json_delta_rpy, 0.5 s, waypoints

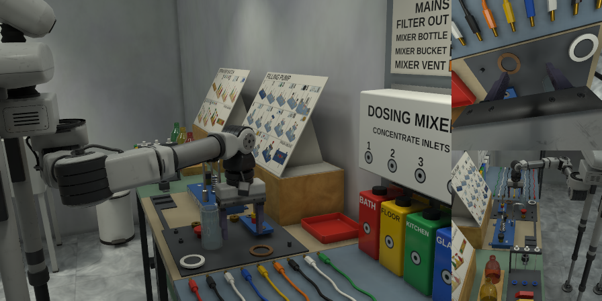R 632 -221 60, 0 0 -100, -100 1 0, 77. Base. Camera 315 -1135 485, 29 93 -23, 95 -31 -5

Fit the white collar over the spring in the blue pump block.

{"arm": {"position": {"x": -117.1, "y": 2.5, "z": 1.4}, "rotation": {"roll": 0.1, "pitch": 0.2, "yaw": 0.0}}}
